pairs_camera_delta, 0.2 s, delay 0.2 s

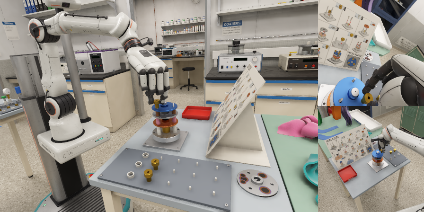R -10 -25 670, 7 94 33, 66 20 -72, 0, tips 8 52 176, 34 81 179, 10 63 99, -14 58 89, -31 58 79. Base. Camera 373, -7 -94 -33

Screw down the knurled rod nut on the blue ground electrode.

position x=+0 y=+1 z=+0 rotation rx=+0.0 ry=+0.0 rz=+0.1 thumb thumb_x=+16 thumb_y=+6 thumb_z=-3 index index_x=-10 index_y=-7 index_z=-4 middle middle_x=+0 middle_y=+0 middle_z=+0 ring ring_x=+0 ring_y=+0 ring_z=+0 little little_x=+1 little_y=+0 little_z=-1 | base forward=+0 left=+0 turn_left=+0.0
